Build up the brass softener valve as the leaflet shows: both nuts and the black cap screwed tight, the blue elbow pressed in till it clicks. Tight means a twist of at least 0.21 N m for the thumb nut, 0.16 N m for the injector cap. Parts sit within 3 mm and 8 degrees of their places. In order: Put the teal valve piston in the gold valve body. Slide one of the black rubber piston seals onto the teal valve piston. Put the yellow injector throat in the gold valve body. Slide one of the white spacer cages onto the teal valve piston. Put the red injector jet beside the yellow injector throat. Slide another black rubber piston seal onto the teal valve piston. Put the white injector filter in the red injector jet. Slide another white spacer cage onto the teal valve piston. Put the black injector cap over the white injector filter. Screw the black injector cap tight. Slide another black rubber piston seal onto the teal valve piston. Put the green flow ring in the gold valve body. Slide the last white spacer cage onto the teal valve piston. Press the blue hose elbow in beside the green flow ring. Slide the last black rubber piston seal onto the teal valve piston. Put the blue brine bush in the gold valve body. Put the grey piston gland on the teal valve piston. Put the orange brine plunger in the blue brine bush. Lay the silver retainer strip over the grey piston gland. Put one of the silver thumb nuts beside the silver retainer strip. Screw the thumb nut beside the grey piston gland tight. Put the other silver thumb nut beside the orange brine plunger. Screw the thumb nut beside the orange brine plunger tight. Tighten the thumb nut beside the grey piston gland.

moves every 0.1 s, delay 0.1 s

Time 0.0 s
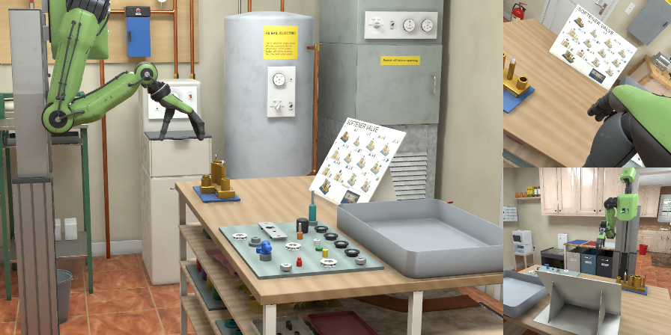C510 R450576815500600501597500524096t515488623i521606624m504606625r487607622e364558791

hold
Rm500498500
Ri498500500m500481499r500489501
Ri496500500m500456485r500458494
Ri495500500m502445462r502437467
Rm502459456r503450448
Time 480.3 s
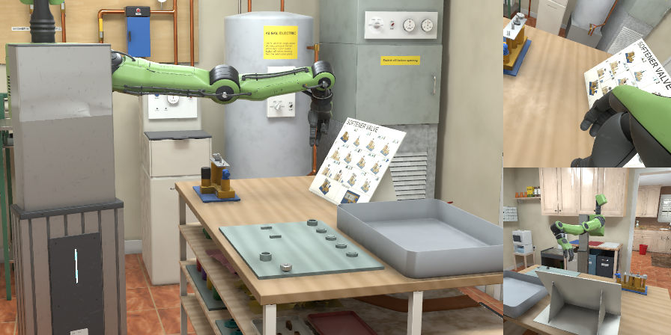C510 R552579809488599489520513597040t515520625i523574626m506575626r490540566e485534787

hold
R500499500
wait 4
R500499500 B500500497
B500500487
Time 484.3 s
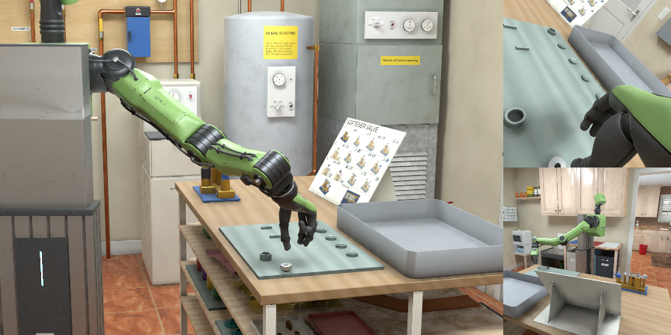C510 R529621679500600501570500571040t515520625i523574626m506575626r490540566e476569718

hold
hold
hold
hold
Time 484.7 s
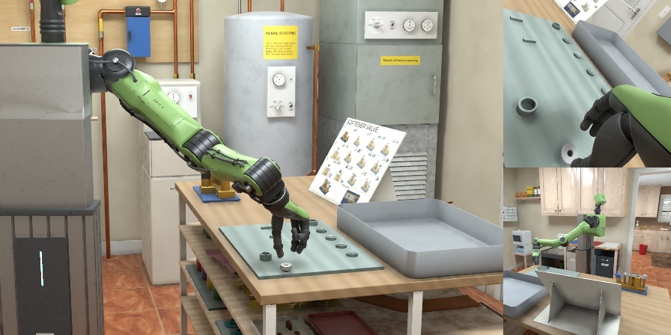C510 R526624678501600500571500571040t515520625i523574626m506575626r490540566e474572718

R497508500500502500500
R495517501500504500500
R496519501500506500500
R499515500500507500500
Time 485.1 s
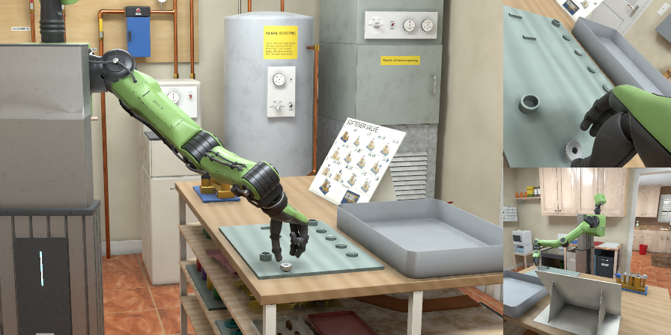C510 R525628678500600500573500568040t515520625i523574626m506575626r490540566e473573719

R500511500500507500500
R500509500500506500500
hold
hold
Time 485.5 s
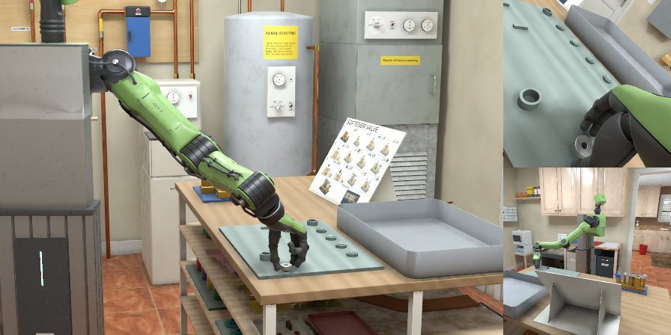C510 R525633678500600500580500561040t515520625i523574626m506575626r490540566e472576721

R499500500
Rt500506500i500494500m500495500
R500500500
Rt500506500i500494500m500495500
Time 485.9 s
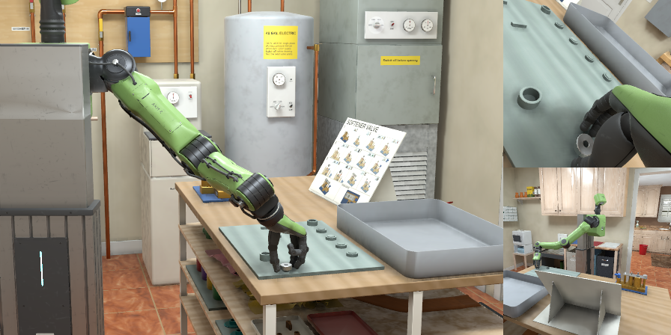C510 R525633678500600500580500561034t515522625i523571626m506572626r490540566e472576721

Rt500505500i500494500m500495500
Rt500505500i500494500m500495500
Rt500505500i500494500m500494500
Rt500500499i500499500m500494500
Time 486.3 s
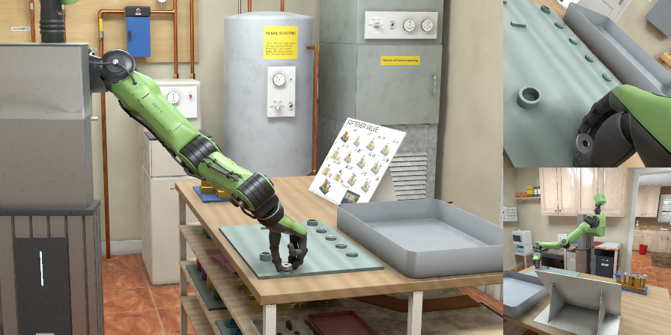C510 R525633678500600500580500561023t515527625i524565626m506565626r490540566e472576721

Rt500503499i500497499m500499499
Rt500508498i500495499m500498499r500500498
Ri500496499m500499499r500500497
Rr500500497
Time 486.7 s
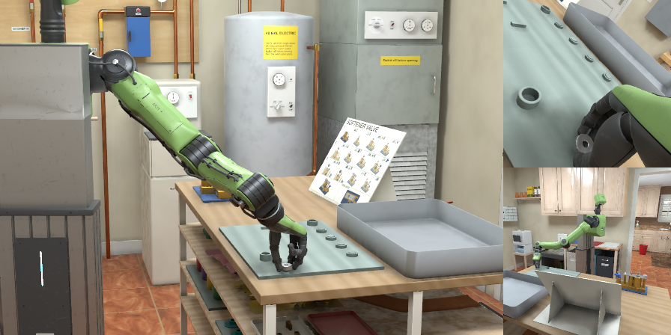C510 R525633678500600500580500561022t515528625i524564626m506565626r490540565e472576721

Rt501507499m500498499r500500497
Ri499496499r500500497
hold
Rt502507498r500501498
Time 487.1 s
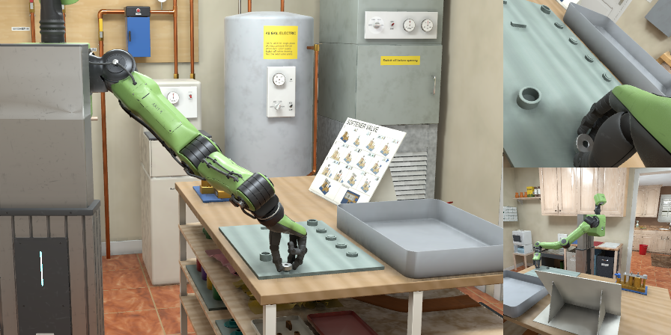C510 R525633678500600500580500561022t515528625i524564626m506565625r490540561e472576721

Rm500497499
R500499500r500501499
R500494500500496500500r500501499
R502486501500493500500
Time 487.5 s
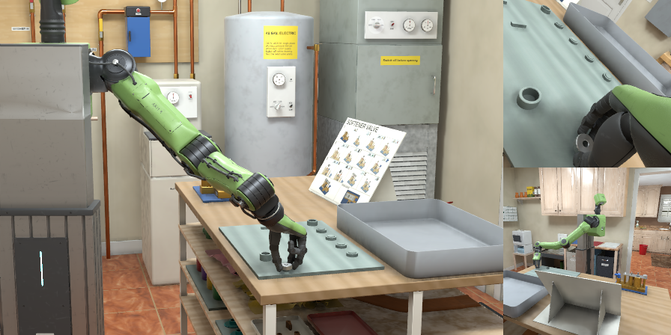C510 R525633678500600500578500562022t516528624i524564626m506565625r490542560e472576721

R513477505502493501500
R525470511504495503500
R532465517504496504500
R534464521504497505500
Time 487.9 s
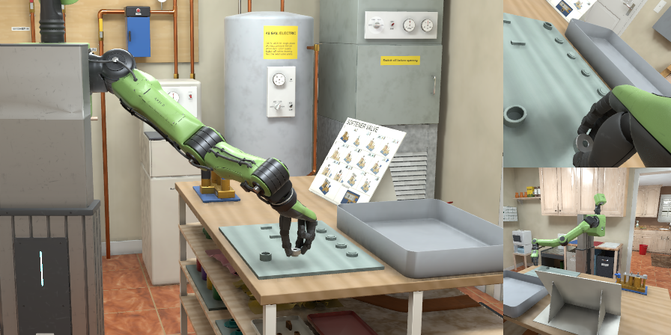C510 R534621682497600504573500569022t516528624i524564626m506565625r490542559e477567717

R533464524503498505500
R531464526502498505500
R529464529501499505500
R528464531500499506500
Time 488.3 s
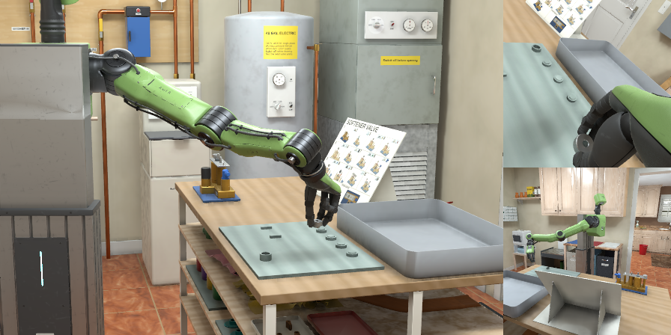C510 R547606693488599506571504571022t516528624i524564626m506565625r490542559e485553717

R526465533499499505500
R524465535498499505500
R522466536498499505500
R520466538497500504500
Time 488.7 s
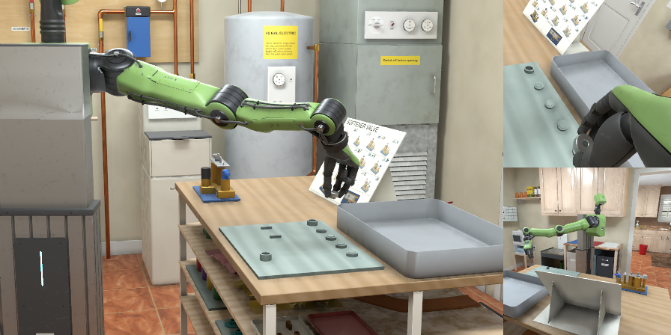C510 R558591708480598503569512572022t516528624i524564626m506565625r490542559e491540722

R519467539497500504500
R517468541496500504500
R515469542495500504500
R513469543495501503500
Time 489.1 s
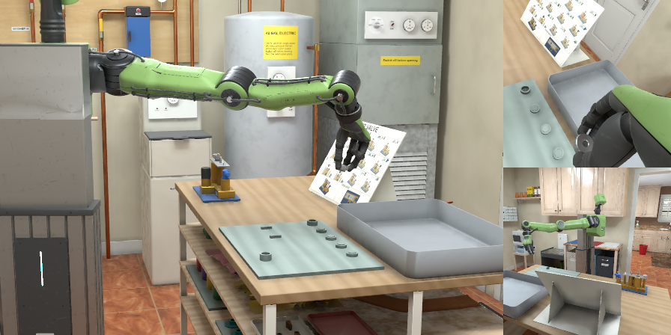C510 R565577725474596497568520570022t516528624i524564626m506565625r490542559e496529731

R511470544495501502500
R509470545495501502500
R507472546494501501500
R506474547494502501500
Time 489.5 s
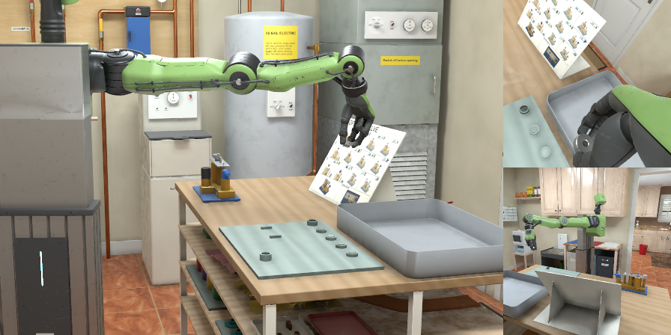C510 R569566742471595491568527568022t516528624i524564626m506565625r490542559e498523739

R504477549494502501500
R501480551493501501500
R499484552493501501500
R497488553493502500500
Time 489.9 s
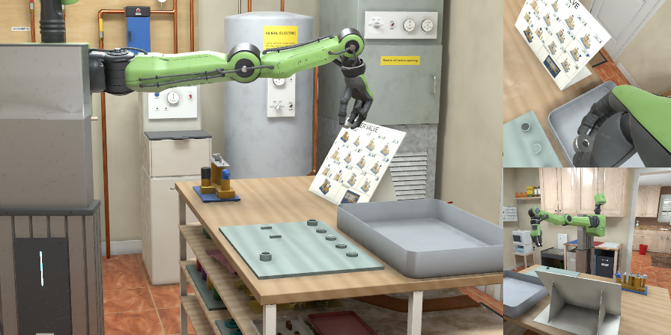C510 R570557762469593482569535563021t516528624i524564626m506565625r490542559e500517753

R495492554493502500500
R492495554493501500500
R490497554493501499500
R488498553494502499500
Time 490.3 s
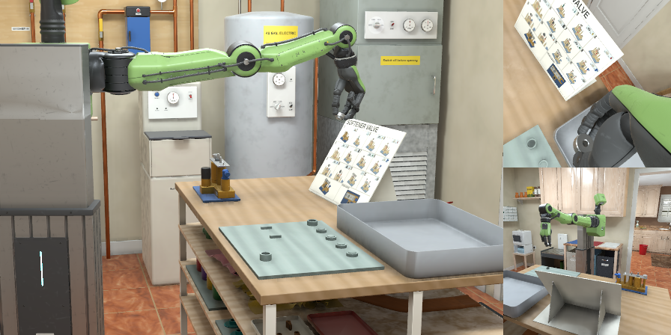C510 R568554785468591473571542557021t516528624i524564626m506565625r490542559e499515768

R486500553494502498500
R485501552494502497500t500507499i499495498
R483502552495502497500
R481503550495501496500
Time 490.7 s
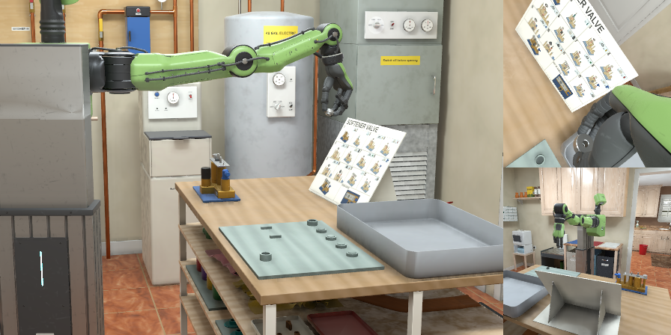C510 R561554810471589464574544550022t515528625i524564625m506565625r490542559e494518786

R479505549496501496500
R477507549496501496500
R475509548497501495500
R473510546498501495500
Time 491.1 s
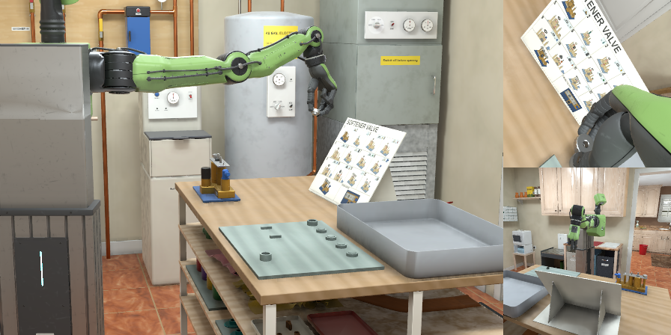C510 R552558831476588459578542547022t515528625i524564625m506565625r490542559e489525798

R472512544499501495500
R470513542499501494500
R468515541500500494500
R467516539501500494500
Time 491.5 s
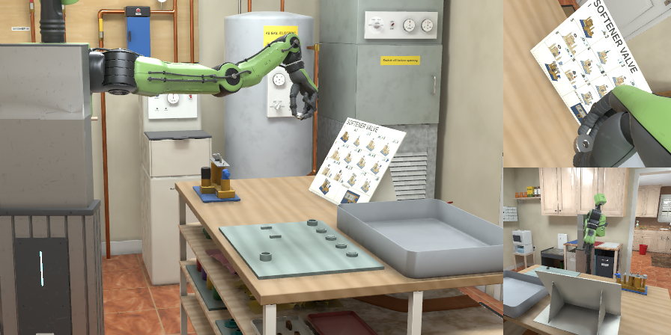C510 R540563850484589458582536545022t515528625i524564625m506565625r490542559e482535807

R465518537502500495500
R464519535503500495500
R463520533504499495500
R462521530505499495500
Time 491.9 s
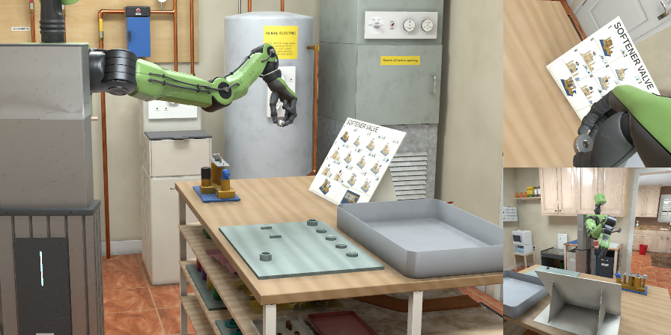C510 R525572865491592462584527547022t515528625i524564625m506565625r490542559e475547812

R461523528506499496500t502507498
R460524526507498496500
R459524524508497497500
R458525521509497497500
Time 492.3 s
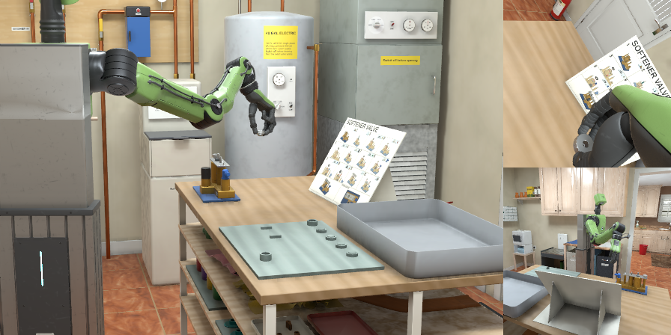C510 R508582876498596471584517552022t516528624i524564625m506564625r490542559e467560813

R457526519511497498500
R456526516511497499500
R456525513512496500500
R458525510512496501500
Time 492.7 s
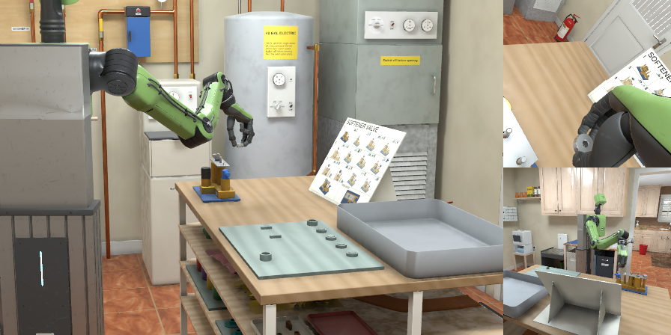C510 R490594884502599487581506558022t516528624i524564625m506564625r490542559e460574808

R465521507510497502500
R474515505507497502500
R485508503504498501500
hold
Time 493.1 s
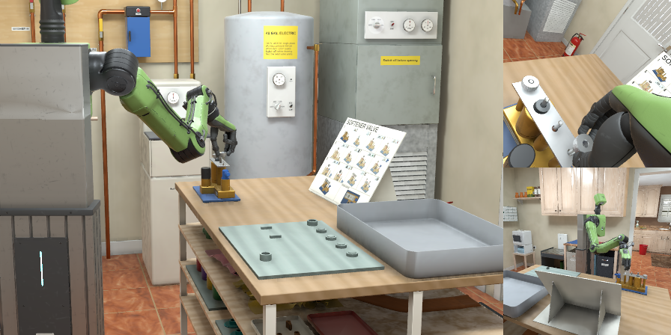C510 R479601886501600499579500561022t516528624i524564625m506564625r490542559e456582803

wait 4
R499500500
hold
hold
Rt500507499
hold
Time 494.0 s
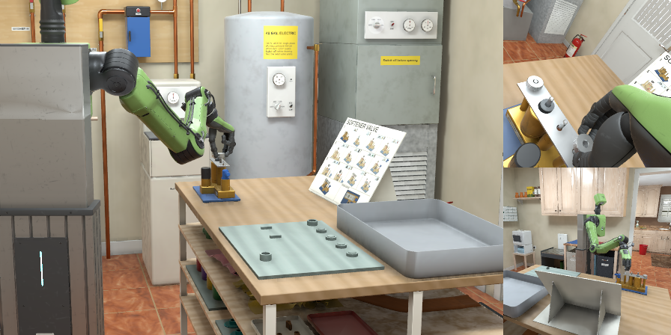C510 R478601886500600499579501561022t516528625i524564625m506564625r490542559e456582803

hold
R502500500500502500500
R505500500500503501500
hold
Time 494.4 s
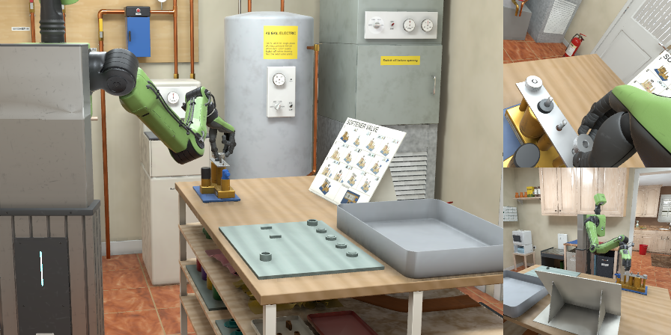C510 R479601886500600499580501560022t515527625i524564625m506564625r490542559e456581804

R502499500
hold
hold
R500503500
R500507500
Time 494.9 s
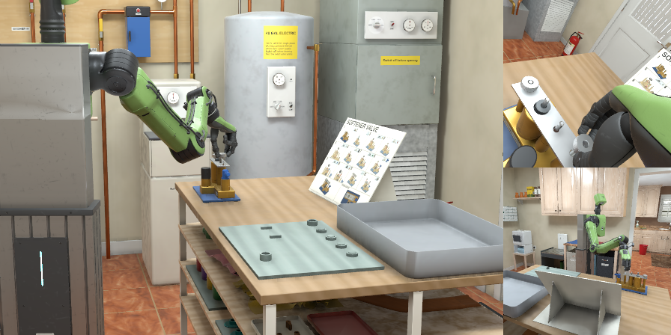C510 R480601886500600499581501559022t515527625i524564625m506564625r490542559e456581804

R500508500
R500507500
R500506500501499500500
R499506500
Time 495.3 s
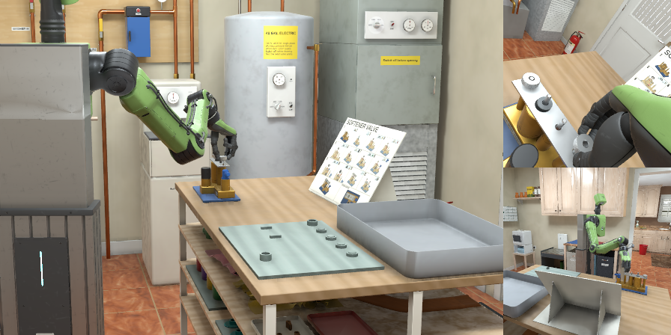C510 R480604886499600499580501559022t515527625i524564625m506564625r490542559e456582802

hold
hold
hold
Rt501504499i500498500m500499499
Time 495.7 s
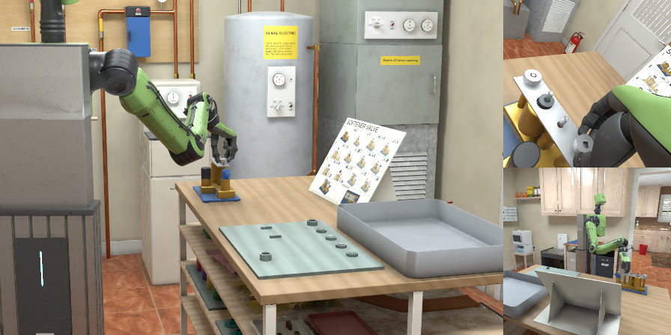C510 R480605886500600499580501560022t515527625i524564625m506564625r490542559e456583802

R500500500t501500500i500500501m500499500
Rt500498500i500501500m500501500
Rt500497500i500503499m500503500
Rt500496500i500504499m500504500
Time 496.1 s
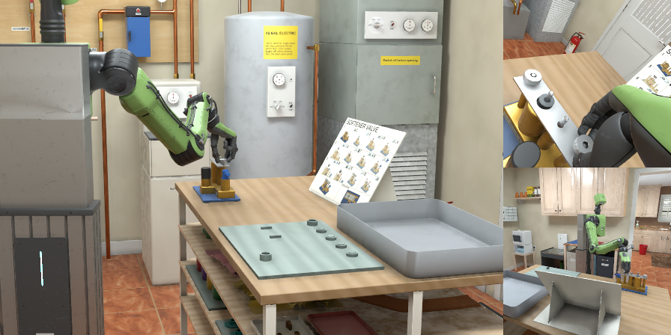C510 R480605886500600499580501560025t515525625i524565625m506566625r490542559e456583802

hold
Rt500499500r500499503
Rt500501500r500499505
R498500503r500499505
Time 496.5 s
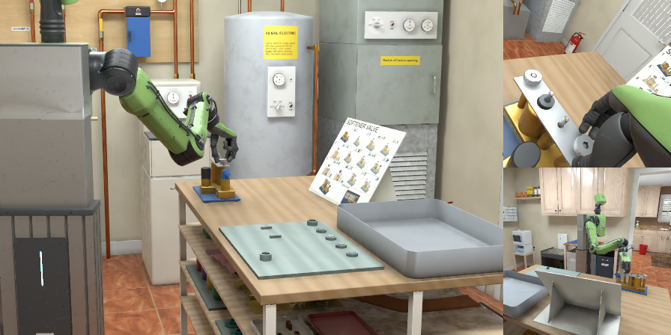C510 R480605886500600499580501560031t515523625i524569625m506569626r490541562e456583802

R494500508502499502500r500499504
R488501508503499502500
R483501501503500502500
R490500493
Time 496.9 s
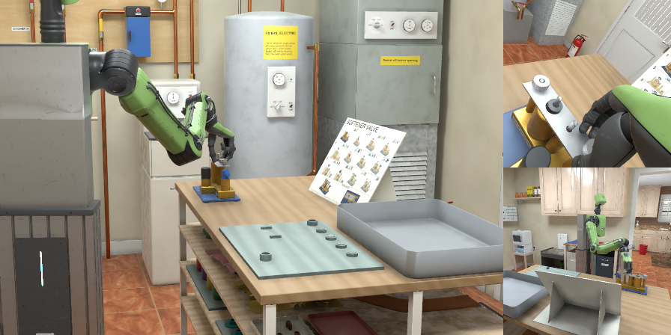C510 R476606889497600503580501561031t515524625i524569625m506571626r490540566e453584803

R503500487498500498500
R513501482494500496500m500495498
R515501476493500495500m499491497
R517500484494501496500i499499500m499489497
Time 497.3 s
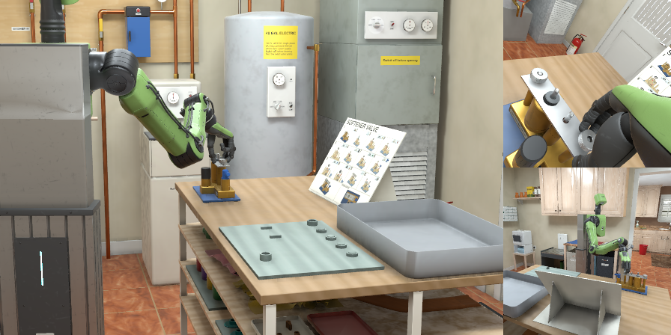C510 R479606883502600498579500561035t515524625i526576626m507572626r490540566e456584799

R522500503i497492499
R516500517500501501500i498493499m500500501
R499500519503500502500i500498500m500503501
R489500517505499503500i500501500
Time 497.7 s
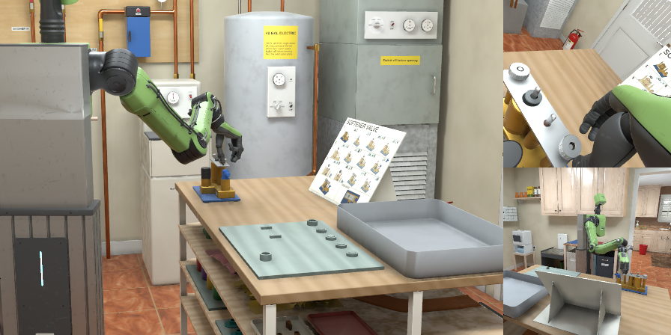C510 R484606886501600497580501560032t509521625i523568625m506568625r490540566e457581803

R488499519506500504500t506504499
R485499513505500503500t509508499i500501500
R478501497504500502500t508512498
R483502483501500500500t503505499
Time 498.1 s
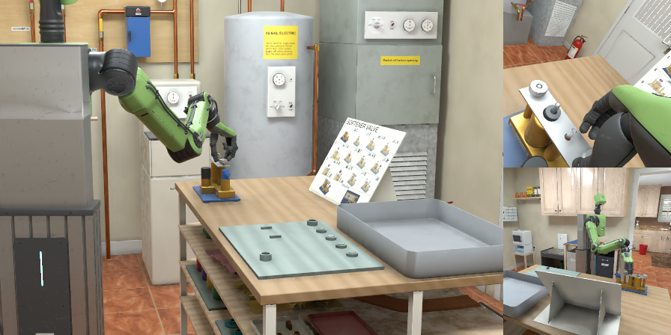C510 R477606890497600503579500561029t516525624i523569625m506569625r490540566e453583804

R499499480497500498500t499500500
R511499481494500497500t498498501
R515501477493501496500m499491498
R517501484494501496500m499489498
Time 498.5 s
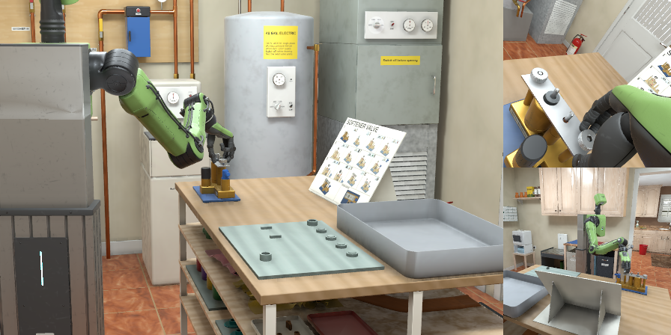C510 R479606883502600498579500561035t515525624i525577626m506572626r490540566e456584799

R522500503i498492499
R516499518500500501500i499492499m500500499
R499500520503500503500i500498500m500502500
R488501518505500503500i500501500
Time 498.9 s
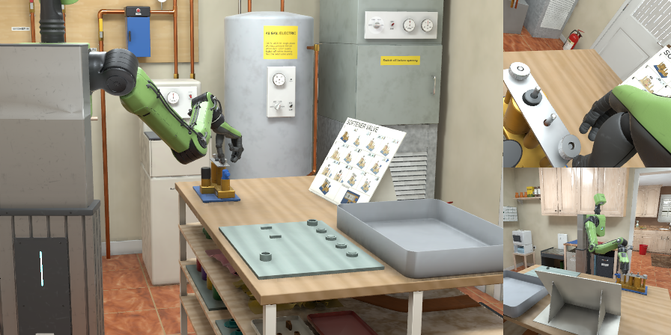C510 R484606886501600496580501560031t509521624i523567625m506568625r490540566e457581803

R488499519506500504500m500501501
R486499512505500503500t509508499
R478501497504500502500t508511499
R482502484501500501500t503505499
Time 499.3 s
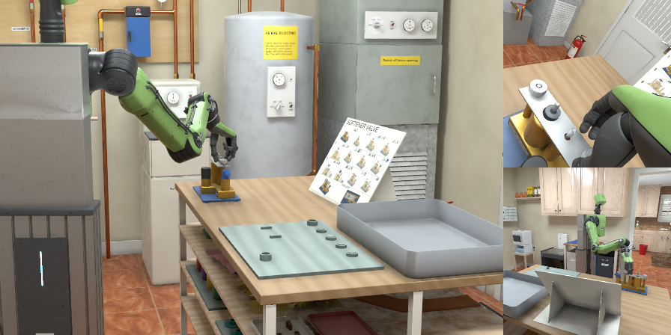C510 R477606890497600503579500561030t516525624i523570625m506569626r490540566e453583803

R499499481497500498500t499500500
R512499480494500496500
R515501476493501495500m499492497
R517501484494501497500i500497500m499490497
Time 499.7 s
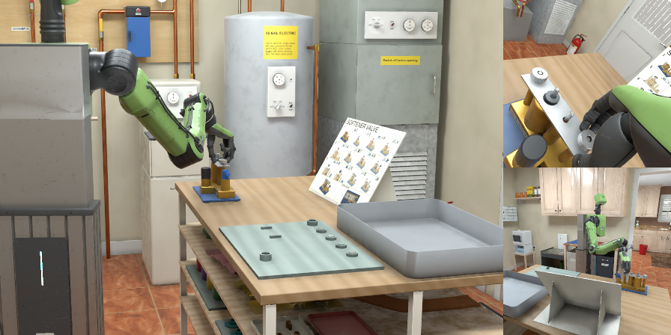C510 R479606883502600498579500561034t515525624i525577626m506572626r490540566e457584799

R522500503i499491499
R516499518500500501500i499492499m500499500
R499500521503500502500i500499500m500502501
R488501518505500503500i500501500
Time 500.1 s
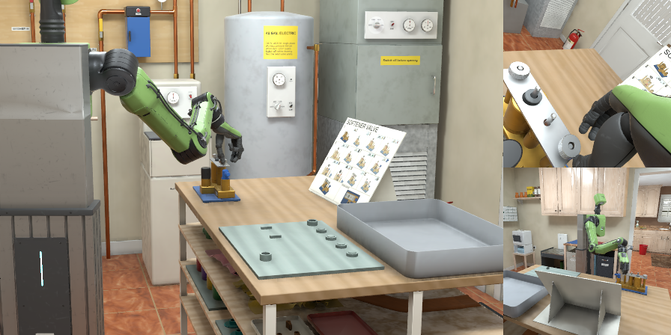C510 R484606886501600496580501560031t509522624i524567625m506568625r490540566e457581803

R487499519506500504500
R485499512505500503500t510508500
R478501497504500502500t508511500
R483502484501500500500t503505500
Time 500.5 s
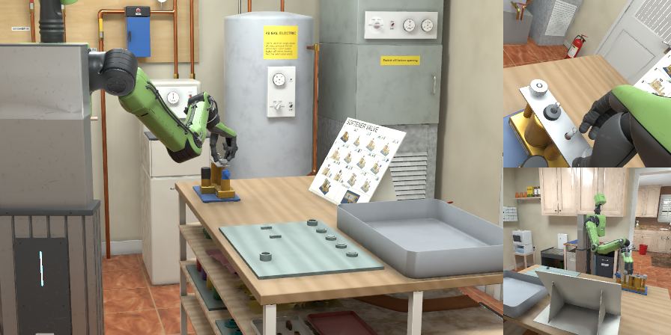C510 R477606890497600503579501561029t516525624i524569625m506569625r490540566e453583803

R500499481498500498500t499500500
R511499481495500496500t498498500m500497499
R514501477493501496500m499492498
R517501485494501497500m499490497
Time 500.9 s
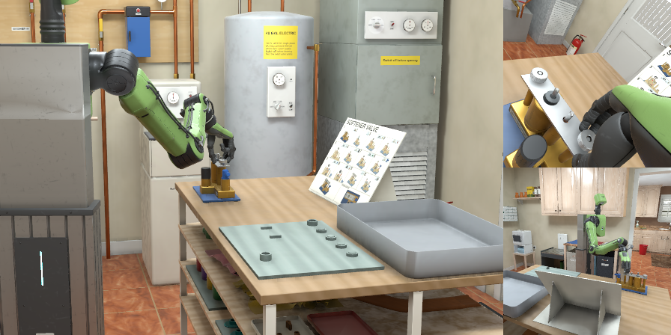C510 R479606883502600498579500561035t516525624i526576626m507573626r490540566e456585799

R522501503i498492499m499494498
R516499517500500500500i498492499m500499500
R500499519503500502500i499498500m500502501
R489500518504500503500i500501500
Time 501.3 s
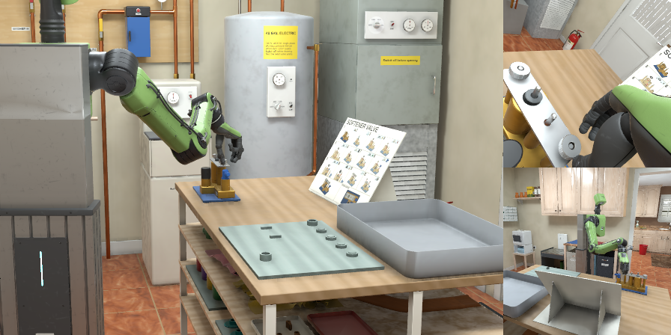C510 R484606886502600497580501560031t510521624i523567625m506568625r490540566e457581803

R487500519505500504500
R484499513505500503500t509508500
R478500497504500502500t508512499
R483501484501500500500t502505499
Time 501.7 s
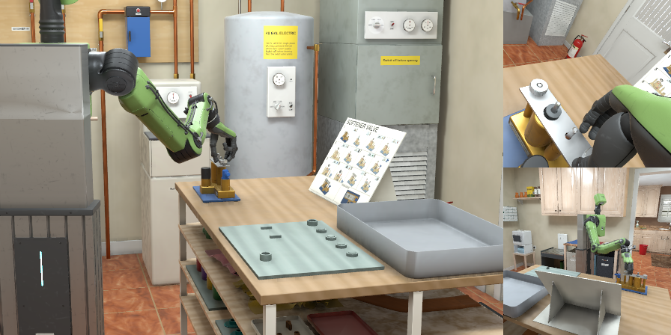C510 R477606890497600503579501561030t516525624i524569625m506569625r490540566e453583803

R499499481498500498500t499500500
R511500481495501496500m500497499
R515501476493501496500m499492498
R517501484494501496500t499499500m499490497
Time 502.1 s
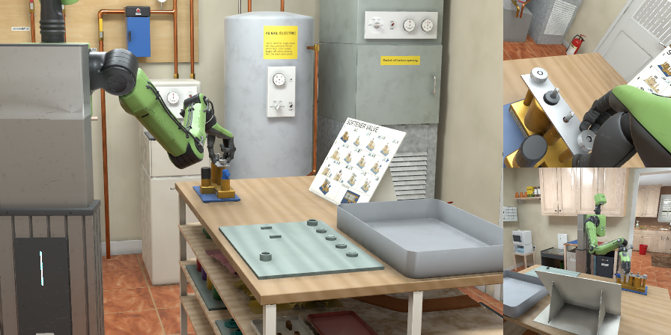C510 R478606884501600500579499561034t516525624i525574626m507575627r490540566e455585800

R522501503i498491499
R516499518500500501500i499492499m500499500
R499500521502500503500i500498500m500502501
R488501518504500504500i500501500
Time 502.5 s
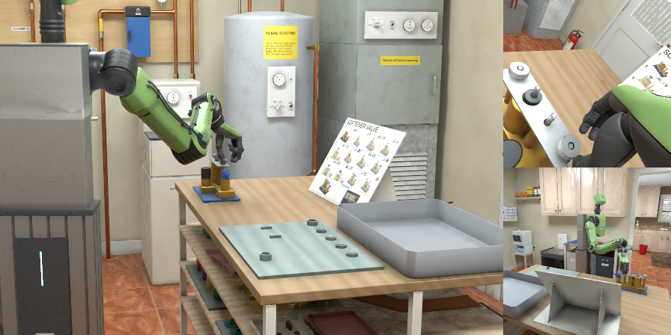C510 R484606886501600496580501560031t509521624i523567625m506568625r490540566e457581803

R487499519506500503500t506503500
R492499511t510508500
R496500493500500499500t508511499
R499501483498500498500t504508499
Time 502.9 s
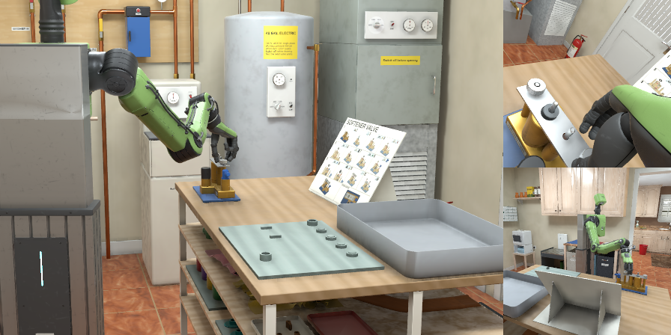C510 R480606889499600501580500561030t517524624i523569625m506569625r490540566e455582804

R500500488
R500499496499500500500
R500500500t499502500
Rt498501500
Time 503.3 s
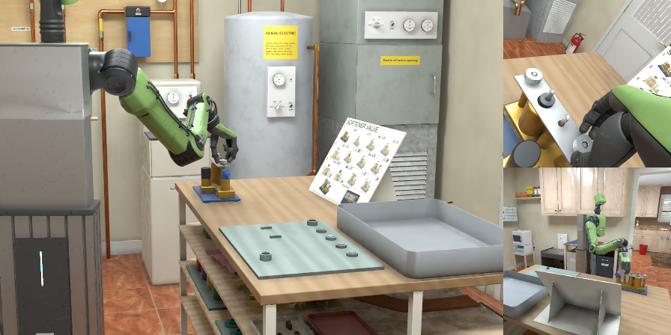C510 R480606886500600499580500561027t519527624i523569625m506569625r490540566e456583802

Rt497500500
R500500500t497500500
R500500500t497500500
hold
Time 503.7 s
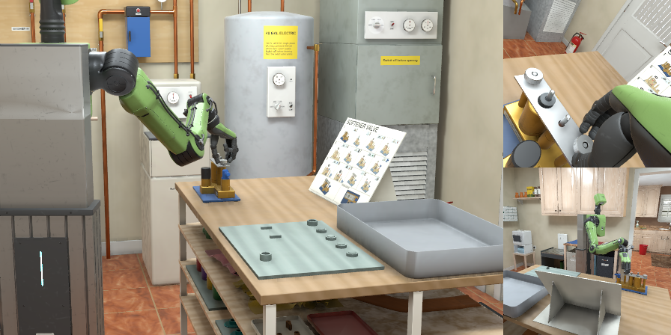C510 R480606886500600499580501561028t516526624i523569625m506569625r490540566e456583802

Rt498500500
Rt498499500
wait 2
R496501505502500501500t501499500
R491502508503500502500
